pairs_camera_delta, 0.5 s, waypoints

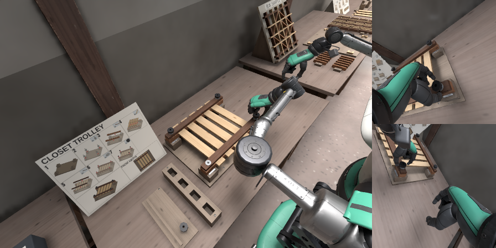R 514 -227 876, 10 67 74, -98 -8 20, 24, tips 15 20 124, 15 74 125, 7 44 74, -10 41 66, -21 39 60. L 334 -48 845, 10 68 73, 79 39 -47, 25, tips 15 -19 124, 15 -75 125, 6 -43 74, -10 -40 65, -21 -39 59. Base. Camera 758, -10 -67 -73

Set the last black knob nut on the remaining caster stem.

R: position x=+0 y=+0 z=+0 grip=+1 thumb thumb_x=+0 thumb_y=-1 thumb_z=+0 index index_x=+0 index_y=+0 index_z=+0 middle middle_x=+0 middle_y=+0 middle_z=+0 ring ring_x=+0 ring_y=+0 ring_z=+0 little little_x=+0 little_y=+0 little_z=+0 | L: position x=-54 y=+28 z=-60 rotation rx=+0.6 ry=+3.0 rz=+3.4 grip=+1 thumb thumb_x=+0 thumb_y=+1 thumb_z=+0 index index_x=+0 index_y=-1 index_z=+0 middle middle_x=+0 middle_y=+0 middle_z=+0 ring ring_x=+0 ring_y=+0 ring_z=+1 little little_x=+0 little_y=+0 little_z=+1 | base forward=+0 left=+0 turn_left=+0.0
